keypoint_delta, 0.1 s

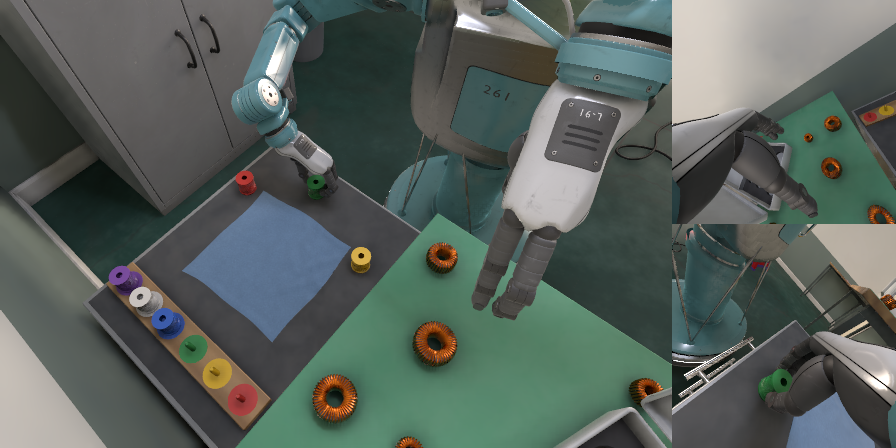R -54 723 528, 0 100 0, 86 0 -51, 30, tips 15 22 124, 21 67 125, 4 68 124. L 137 318 171, 0 100 0, 35 0 94, 96, tips 15 12 123, 21 -106 124, 4 -106 125. Base. Camera 1358, -2 86 51, 100 2 0

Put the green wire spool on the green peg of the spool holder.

R500495500513499492487499508t502519495i499486496m500496499 L500500500 B500500500
